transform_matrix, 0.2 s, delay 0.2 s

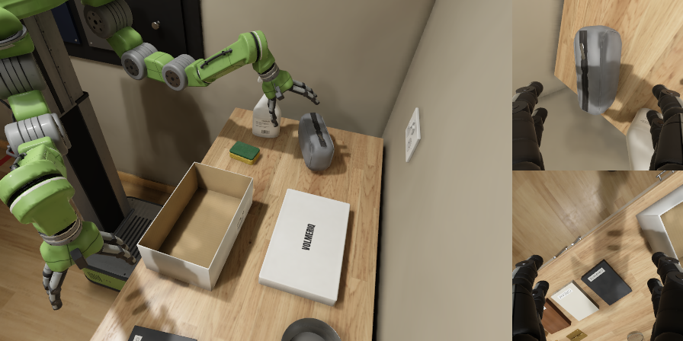R 490 -535 195, 0 0 -100, 56 83 0, 126, tips 18 -74 147, 18 74 147, -18 74 147, -18 -74 147. L 747 147 203, 51 22 -83, -77 -31 -56, 126, tips 18 74 147, 18 -74 147, -18 -74 147, -18 74 147. Camera 874 -744 818, -19 68 -71, 95 30 3
right matrix: -0.831 0.556 -0.001 0.490 0.556 0.831 0.002 -0.535 0.002 0.001 -1.000 0.195; gripper: 0.126; thumb: 0.018 -0.074 0.147; index: 0.018 0.074 0.147; middle: -0.018 0.074 0.147; ring: -0.018 -0.074 0.147
left matrix: 0.380 -0.769 0.515 0.747 -0.925 -0.312 0.217 0.147 -0.006 -0.558 -0.829 0.203; gripper: 0.126; thumb: 0.018 0.074 0.147; index: 0.018 -0.074 0.147; middle: -0.018 -0.074 0.147; ring: -0.018 0.074 0.147

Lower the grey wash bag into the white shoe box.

right matrix: -0.831 0.556 -0.001 0.491 0.556 0.831 0.003 -0.535 0.002 0.002 -1.000 0.194
left matrix: 0.380 -0.769 0.514 0.784 -0.925 -0.312 0.217 0.159 -0.007 -0.558 -0.830 0.146
